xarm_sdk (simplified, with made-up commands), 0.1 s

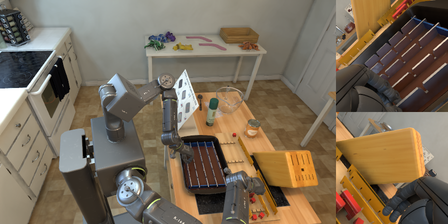R 561 -255 1063, 17 1 -99, 99 3 17, 13, tips 12 27 104, 20 52 105, 5 52 105, -8 33 55, -18 33 50. L 392 41 961, -1 -1 -100, -97 25 1, 0, tips 12 -36 104, 20 -44 105, 5 -44 105, -8 -35 47, -18 -35 43. Base. Camera 41 -575 1894, 27 72 -64, 94 -33 3
right.set_servo_cartesian([561.0, -254.6, 1063.0, 170.4, -0.1, 91.8])
right.set_gripper_position(133)
right.move_thumb(12.2, 26.7, 104.3)
right.move_index(19.8, 51.8, 105.0)
right.move_middle(5.3, 51.9, 105.5)
right.move_ring(-7.9, 33.4, 55.0)
right.move_little(-18.3, 32.9, 49.6)
left.set_servo_cartesian([392.0, 40.6, 961.3, 179.6, -0.4, -104.5])
left.set_gripper_position(0)
left.move_thumb(12.4, -35.6, 103.7)
left.move_index(20.4, -44.3, 105.2)
left.move_middle(5.3, -44.4, 104.9)
left.move_ring(-8.2, -35.3, 47.2)
left.move_little(-18.5, -35.3, 42.7)
base.move(0.0, 0.0, 0.0)

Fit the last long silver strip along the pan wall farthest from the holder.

right.set_servo_cartesian([560.6, -254.5, 1063.0, 170.4, -0.2, 91.8])
right.move_thumb(12.3, 26.2, 103.7)
right.move_index(20.3, 52.2, 105.3)
right.move_middle(5.3, 51.8, 105.5)
right.move_ring(-7.9, 33.4, 55.1)
right.move_little(-18.1, 32.9, 48.9)
left.set_servo_cartesian([394.3, 40.0, 949.9, 178.5, -0.3, -104.5])
left.move_thumb(19.2, -72.4, 78.1)
left.move_index(14.6, -24.1, 93.7)
left.move_middle(3.2, -24.6, 91.7)
left.move_ring(-8.3, -35.4, 47.1)
left.move_little(-18.2, -35.3, 42.5)
base.move(0.1, -0.1, 0.0)
